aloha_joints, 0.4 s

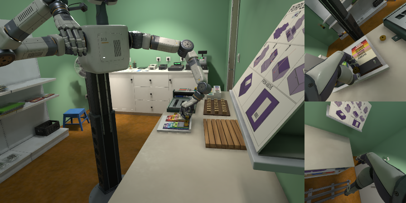R joints 73 72 -37 124 -101 99 -136, 456 -325 524, 0 0 -100, 100 0 0, 96, tips 15 -12 123, 21 106 124, 4 106 125, -13 107 122, -28 104 102. L joints 72 54 -122 74 -51 66 42, 391 373 52, 0 0 -100, 74 67 0, 17, tips 15 -31 124, 24 -62 125, 6 -65 125, -10 -43 56, -22 -42 51. Torso joints 915. Base. Camera 1233 -605 559, -74 60 -29, 64 77 -5
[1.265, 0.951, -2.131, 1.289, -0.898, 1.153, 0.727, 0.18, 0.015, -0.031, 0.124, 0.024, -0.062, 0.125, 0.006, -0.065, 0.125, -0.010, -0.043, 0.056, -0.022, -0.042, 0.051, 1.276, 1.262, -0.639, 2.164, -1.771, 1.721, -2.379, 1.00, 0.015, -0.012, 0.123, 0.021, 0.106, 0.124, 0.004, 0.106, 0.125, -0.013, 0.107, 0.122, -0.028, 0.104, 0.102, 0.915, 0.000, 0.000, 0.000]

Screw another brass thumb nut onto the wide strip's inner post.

[1.313, 0.798, -2.185, 1.393, -1.362, 1.358, 0.326, 0.03, 0.014, -0.044, 0.120, 0.023, -0.058, 0.123, 0.006, -0.059, 0.122, -0.010, -0.043, 0.056, -0.022, -0.042, 0.051, 1.277, 1.263, -0.638, 2.165, -1.769, 1.721, -2.379, 1.00, 0.015, -0.012, 0.123, 0.021, 0.106, 0.124, 0.004, 0.106, 0.125, -0.013, 0.107, 0.122, -0.028, 0.104, 0.102, 0.915, 0.000, 0.000, 0.000]
